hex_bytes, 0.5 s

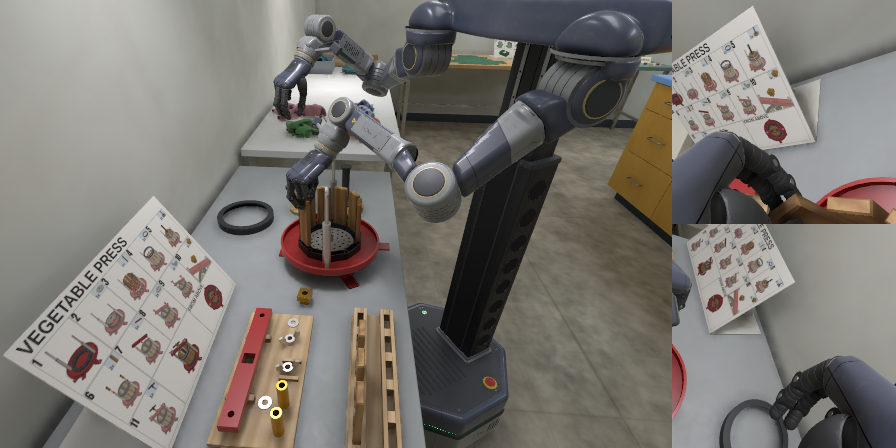R -118 305 1034, 0 100 0, -75 0 -66, 27, tips 15 26 125, 24 68 126, 6 68 125, -10 41 66, -21 39 60. L -76 459 792, 1 100 -2, 87 0 49, 7, tips 15 -35 124, 24 -57 125, 5 -56 125, -10 -43 56, -22 -42 51. Base. Camera 666, 1 55 83, 100 -1 0

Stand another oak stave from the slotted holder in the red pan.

800800800800800800B6D80080080080080080080080080080080080080080080081080388B800800800FFF800800800800800800800800800800800800800800800800800800
